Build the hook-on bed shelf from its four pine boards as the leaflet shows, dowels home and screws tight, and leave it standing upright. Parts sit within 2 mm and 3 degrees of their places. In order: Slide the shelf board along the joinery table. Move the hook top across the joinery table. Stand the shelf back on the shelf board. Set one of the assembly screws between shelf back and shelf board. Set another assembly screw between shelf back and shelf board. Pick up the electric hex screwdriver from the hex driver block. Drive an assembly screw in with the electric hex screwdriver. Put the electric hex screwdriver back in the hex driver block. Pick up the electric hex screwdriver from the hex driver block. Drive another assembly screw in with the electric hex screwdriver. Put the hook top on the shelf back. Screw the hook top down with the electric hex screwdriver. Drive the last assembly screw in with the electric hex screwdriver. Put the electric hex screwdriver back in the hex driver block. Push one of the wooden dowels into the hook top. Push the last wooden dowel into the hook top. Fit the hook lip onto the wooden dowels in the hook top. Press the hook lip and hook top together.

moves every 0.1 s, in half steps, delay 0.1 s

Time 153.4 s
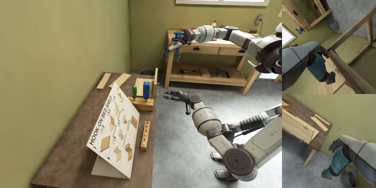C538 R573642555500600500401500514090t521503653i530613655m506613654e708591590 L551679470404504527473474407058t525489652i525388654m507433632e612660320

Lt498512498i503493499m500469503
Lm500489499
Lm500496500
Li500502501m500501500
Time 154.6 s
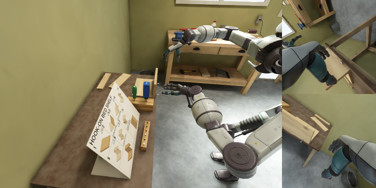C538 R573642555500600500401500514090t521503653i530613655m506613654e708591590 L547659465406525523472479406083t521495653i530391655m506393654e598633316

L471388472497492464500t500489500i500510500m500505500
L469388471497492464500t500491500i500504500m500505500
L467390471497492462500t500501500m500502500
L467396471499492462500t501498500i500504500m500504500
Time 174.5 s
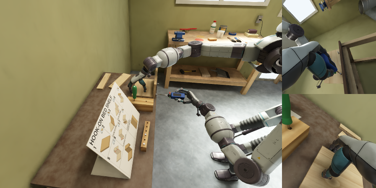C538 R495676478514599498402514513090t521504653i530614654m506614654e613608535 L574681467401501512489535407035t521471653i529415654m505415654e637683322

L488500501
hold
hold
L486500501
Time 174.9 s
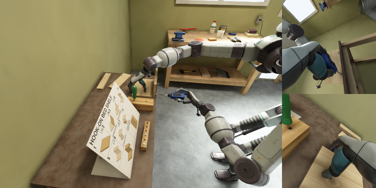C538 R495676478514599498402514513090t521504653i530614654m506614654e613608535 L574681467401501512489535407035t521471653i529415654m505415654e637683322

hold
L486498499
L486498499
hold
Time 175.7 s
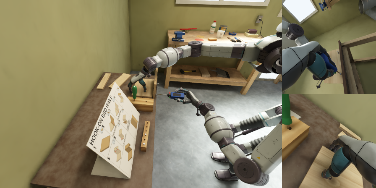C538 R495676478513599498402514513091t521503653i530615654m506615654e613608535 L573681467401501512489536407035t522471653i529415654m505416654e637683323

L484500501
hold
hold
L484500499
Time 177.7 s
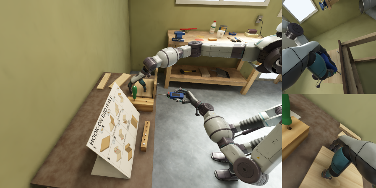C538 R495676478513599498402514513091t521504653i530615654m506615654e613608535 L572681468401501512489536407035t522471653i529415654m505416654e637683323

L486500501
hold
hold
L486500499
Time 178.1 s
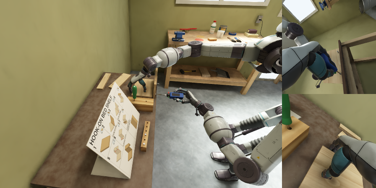C538 R495676478514599498402514513091t521504653i530615654m506615654e613608535 L571681468401501512489536407035t522471653i529415654m505416654e636683323

hold
hold
L486498501
hold
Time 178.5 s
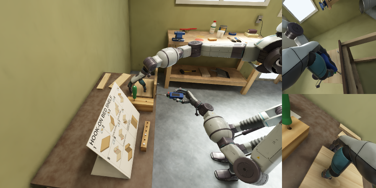C538 R495676478514599498402514513091t521504653i530615654m506615654e613608535 L571681468401501512489536407035t522471653i529415654m505416654e636683323

L486500499
L484500499
hold
hold
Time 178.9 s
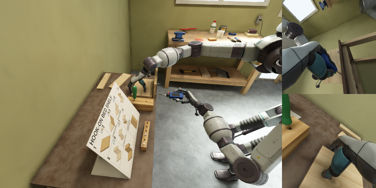C538 R495676479513599498402514513091t522504653i530615654m506615654e613608535 L571681468401501512489536407035t522471653i529415654m505416654e636683323

hold
L484500499
hold
hold
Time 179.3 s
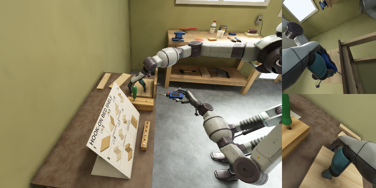C538 R495676479513599498402514513091t522504653i530615654m506615654e613608535 L571681468401501512489537408035t522471653i529415654m505416654e636683323

L484500501
hold
L484498499t493455483
L484498499
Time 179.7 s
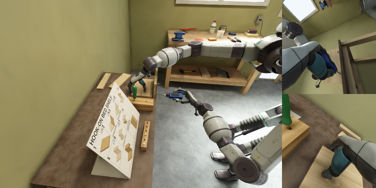C538 R495676479513599498402514513091t522504653i530615654m506615654e613608535 L570681468401501512489537408035t523471653i529415654m505416654e636683323

hold
L484500499
hold
hold
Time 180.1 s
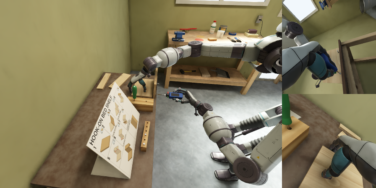C538 R495676479513599498402514513091t522504653i530615654m506615654e613608535 L570681468401501512489537408035t522471653i529415654m505416654e636683323

hold
hold
hold
L486500501
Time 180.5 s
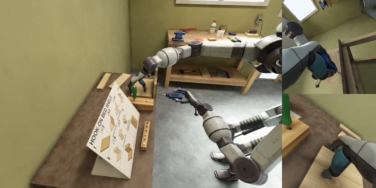C538 R495676478514599498402514513091t522504653i530615654m506615654e613608535 L570681468401501512489537408035t523471653i529415654m505416654e636683323

hold
hold
L486498499t492455482
hold
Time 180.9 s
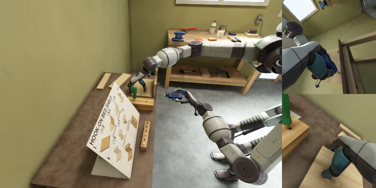C538 R495676479514599498402514513091t522504653i530615654m506615654e613608535 L570681468401501512489537408035t523471653i529415654m505416654e636683323

L486500499
hold
L486500501
hold
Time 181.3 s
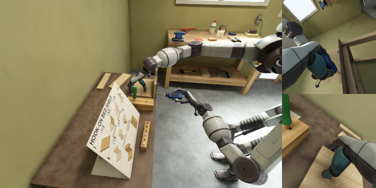C538 R495676479514599498402514513091t522504653i530615654m506616654e613608535 L569681468401501512489537408035t523471653i529415654m505416654e636683323

L484498499
hold
Lt491455482
hold
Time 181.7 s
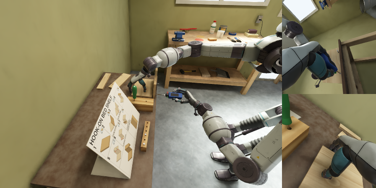C538 R495676479513599498402514513091t522504653i530616654m506616654e613608535 L569681468401501512489537408035t523471653i529415654m505417654e636683323

L484500501
hold
hold
hold
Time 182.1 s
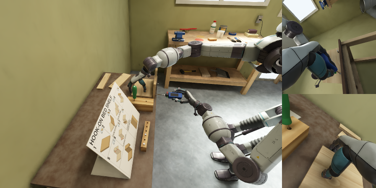C538 R495676479513599498402514513092t522504653i530616654m506616654e613608535 L569681468401501512489537408035t523471653i529415654m505417654e636683324

L486500499
L484500499
hold
hold
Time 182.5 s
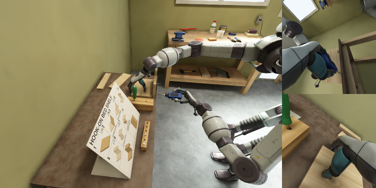C538 R495676479513599498402514513092t522504653i530616654m506616654e613608535 L568681468401501512489537408035t523471653i529415654m505417654e636683324

hold
hold
L486500501
hold
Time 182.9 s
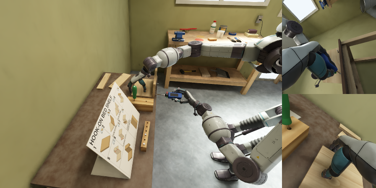C538 R495676479513599498402514513092t522504653i530616654m506616654e613608535 L568681468401501512489537408035t523471653i529415654m505417654e636683324

hold
hold
hold
hold
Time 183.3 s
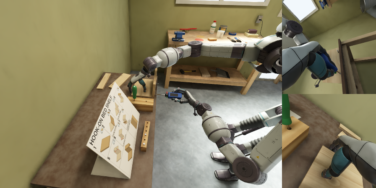C538 R495676479513599498402514513092t522504653i530616654m506616654e613608535 L568681468401501512489537408035t523471653i529415654m505417654e636683324

hold
hold
hold
hold
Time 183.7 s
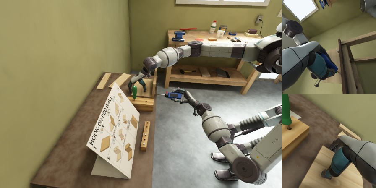C538 R495676478513599498402514513092t522504653i530616654m506616654e613608535 L568681468401501512489538408034t528471653i528414654m505419653e636683324

Li502533487m501509496
hold
L488502499
hold
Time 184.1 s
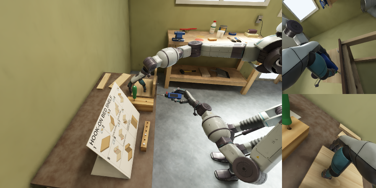C538 R495676478513599498402514513092t522504653i530616654m506616654e613608535 L568681468401501512489538408034t528471653i529414654m505419653e636683324

hold
L486500501t485454481i501533488
hold
L486500501
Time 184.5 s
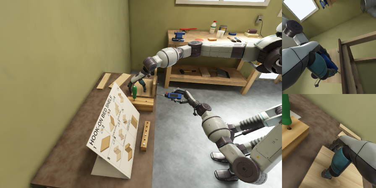C538 R495676479513599498402514513092t522504653i530616654m506616654e613608535 L568681468401501512489538408034t528471653i531414654m505420653e636683324

Li499531489m501509497
L484502499
Le476484496
L484500499
hold
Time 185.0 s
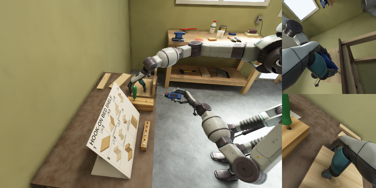C538 R495676479513599498402514513092t522504653i530617654m506617654e613608535 L567681468401501512489539408035t527471653i532413655m506419653e635683324

hold
hold
R506516497 L486500499
R506518497 L488500499494500503500t489456482i496530489m502513495
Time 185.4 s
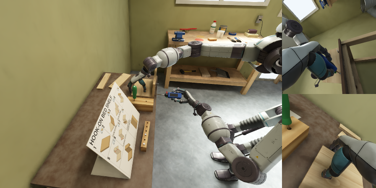C538 R495676479513599498402514513092t522504653i530617654m506617654e613608535 L567681468401501512489538408033t522469652i535415654m505416654e634682324

R506520497 L494498501498500500500t493460484i495520493m503520493
R506522497 L498496500502500500500
L500496500506500499500t497461485m503522492
R508522497 L502498500508500499500
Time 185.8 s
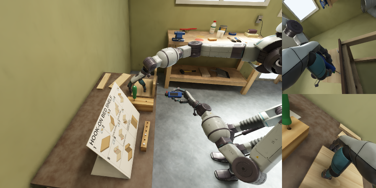C538 R495676478514599498402514513092t521502653i530615654m506615654e613608535 L568681468401501512489540409028t513466651i533424652m505412655e636683324

L502498500508500499500t501461485
L504498500508498499500
L504498500510498499500t505461485
L504498500510498499500
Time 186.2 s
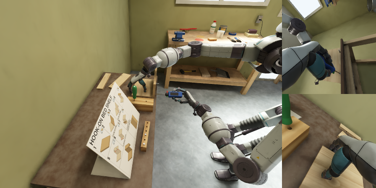C538 R495676478514599498402514513093t521501653i530614654m506615654e613608535 L568681468401501513489547412028t510466651i533426652m505411655e638685324

L504500498508498499500t508461486
L504502498508498499500t511461486m501524491
L502502498508498499500
L502500500506498499500t514461486
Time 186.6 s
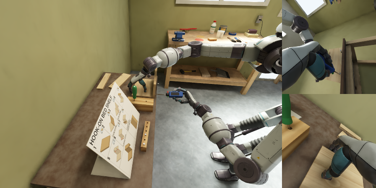C538 R495676478514599498402514513093t521501653i530614654m506614654e613608535 L570681467401501513490553416027t508466651i532426652m505411655e640686325

L500500500504498500500
Lt514460486i497516493
L500500500502500500500
Lt513460485
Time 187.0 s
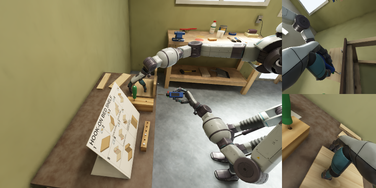C538 R495676478514599498402514513093t521501653i530614654m506614654e613608535 L570681467401501512491555417028t511466651i532425652m504411655e640687325

hold
Lt513460485i497518492
hold
hold
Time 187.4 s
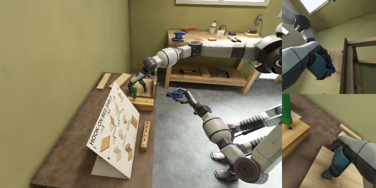C538 R495676478514599498402514513093t521501653i530614654m506614654e613608535 L570681467401501512490556418028t516467652i532424653m504412655e640687325

hold
L496502502
Lt509459484i498521492
L498500500
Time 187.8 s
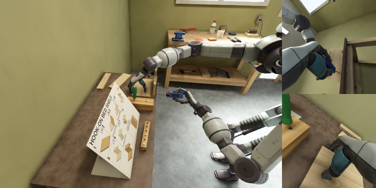C538 R495676478514599498402514513093t521501653i530614654m506614654e613608535 L570681467401501512490556417028t518467652i532423653m504413655e640687325

hold
hold
R504518500 L506500499
R504514500 L516500499
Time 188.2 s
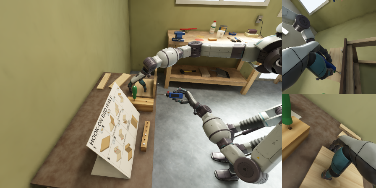C538 R495676478514599498402514513093t521501653i530614654m506614654e613608535 L570681467401501512490556417028t521466652i533423653m504413655e640687325

R502504500 L530500497e509502493
R500494502 L544500496e513504493
R494476505 L557498507498500500500e520510500
R491462513 L562496523494500503500
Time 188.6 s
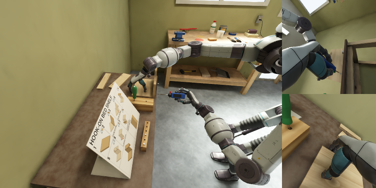C538 R495676478514599498402514513091t521502653i530613654m506614654e613608535 L576681467401501512491556417028t521466652i533423653m504413655e642687324

R497468532500500500500i500501500m500501500e505478514 L547488558490500503500
R505488556500500498500m500501500 L530488592484500501500
R506498572498500496500 L518484611482500502500e485522604
R507500574497500494500 L518486611482500502500t507459484i496522491m503522491e481514604
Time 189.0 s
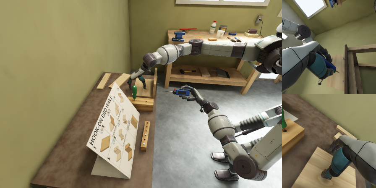C538 R495670487514599498402514513090t522503653i530613654m506613655e615604540 L586679481401501512490548413028t521466652i533422653m504414655e644693340

R506496570 L517488605482500502500e481508600
R508496566500500496500 L514492593484502501500e486506592
R510498567500500496500 L504504568490502501500e490502565
R508498568500500496500 L496518541494502501500e493500537
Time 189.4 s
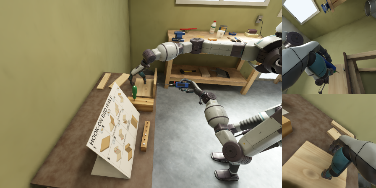C538 R496670500517599497402517513090t522503653i530613654m506613655e618604544 L588677500401500511490538408028t522467653i531422653m503414654e641695355

R507498562500500496500 L491520517e495498512
R507498552 L494514505
R505498534500500498500
R502500522 L500502498500500498500
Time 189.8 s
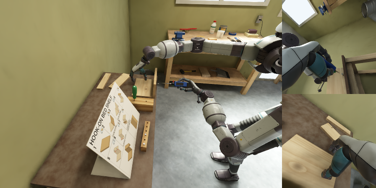C538 R497669513519598497403520512090t522503653i530613654m506613655e622603548 L587681506401500512489535407028t522467653i531422653m503414654e641695360

hold
R500500504
L500498500
hold
hold
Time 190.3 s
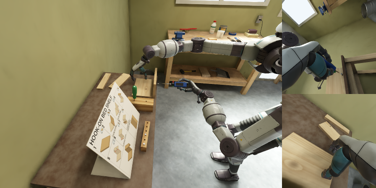C538 R498669516520598497403520512090t522503653i530613654m506613655e622604549 L587681506401501512489535407028t522467653i531422653m503414654e641695360

hold
Lt505459484m504522490
L502498500
hold
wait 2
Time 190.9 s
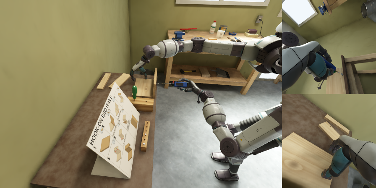C538 R498669516520598497403520512090t522503653i530613654m506613655e622604549 L588681506401501512489536407028t522467653i531422653m504414654e641695360

R500504500
R500508498
R500516498
R500522498
R502524498500500502500
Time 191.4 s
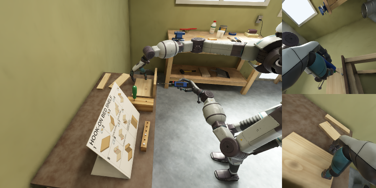C538 R498671515520598497403520512090t522503653i530613654m506613655e622604548 L588681506401501512489536407028t522467653i531422653m504414654e641695360

R504520498500500504500
R510512499501500508500 L500498500
R512506499501500510500
R510504499501500508500
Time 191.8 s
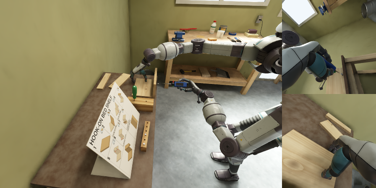C538 R498675515517599497402517512090t522503653i530613654m506613655e624607550 L587681506401501512489536407028t522467653i531422653m504414654e641695360

R506506499501500506500
R502510500
R502510498
R502512498
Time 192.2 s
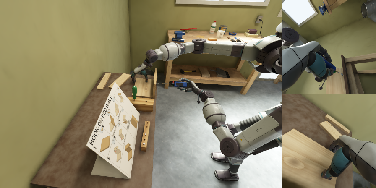C538 R499676515513599498402513513091t522502653i530614654m506614654e626608552 L588681505401501512489536407028t522467653i531422653m504414654e641695360

R502514500
hold
hold
R502512500 L506490499
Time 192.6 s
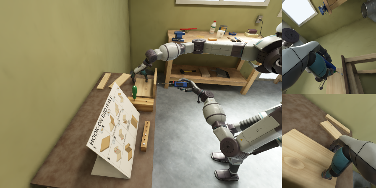C538 R499676515513599497402514512091t521503653i530614654m506614654e626608552 L588681505401501512489536407028t522467653i531422653m504414654e641695360

Re502496504 L512478497
Ri500499501m500499500 L519458488498502496500t504459484i498521492
L520444474495504490500e484490479
Rt500501501i500499500 L510436455490506481500e465478463
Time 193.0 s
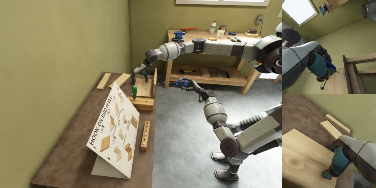C538 R499676515514599497402514512091t521502653i530614655m506614654e626607552 L590676504401502512489535407028t522467653i531422653m504414654e641695359

L495438440487508471500e445462451
L486440433485510467500e431448444
L484442433485510467500e423438447
Rt501500500 L484444433485510467500e421428449
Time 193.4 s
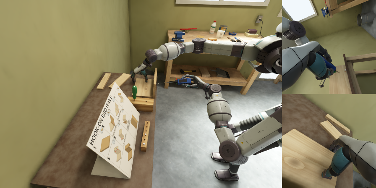C538 R499676515514599497402514512090t521503654i530613655m506614655e626607552 L591664493404521517489529405028t522467653i532422653m504414654e631688349

L480442434485508465500e421420451
L476442434485508465500e423412451
Rm499499500 L470444436483510465500
Ri500499500 L460444437483510467500
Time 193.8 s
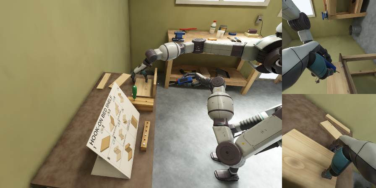C538 R499676515514599497402514513090t521503654i530613654m506614655e626607552 L588654479413545520488521403028t522467653i532422653m504414654e615671338

L452442438485508467500
Rt502500500 L442444439485508465500
L434444440485508465500
Rm501499500 L425442442485508465500
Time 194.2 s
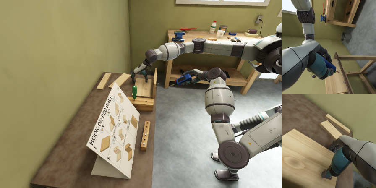C538 R499676515514599497402514512090t521503653i530613654m505614655e626607552 L580644466428566520485513402028t522467653i532422653m505414654e602650326

L415444445485508465500
L407446448485508467500
Rm500498500 L403448450485508467500
L402448455487508469500
